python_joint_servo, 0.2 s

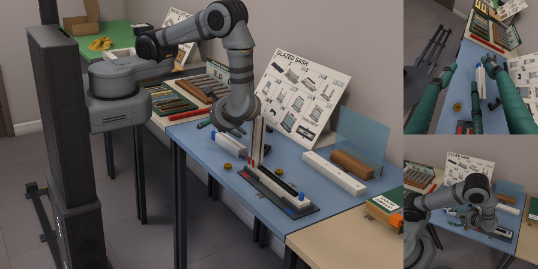R joints -9 79 57 114 7 76 -90, 375 -40 151, 15 83 -54, 37 47 80, 71. Torso joints 882. Base. Camera -296 -1159 769, 44 77 -45, 87 -49 1
arm.servo_j([-0.161, 1.371, 0.996, 1.992, 0.119, 1.331, -1.573])
arm.gripper.move(0.071)
torso.move(0.882)
base.move(0.000, 0.000, 0.000)

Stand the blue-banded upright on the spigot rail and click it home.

arm.servo_j([-0.365, 1.421, 0.822, 2.076, 0.215, 1.130, -1.582])
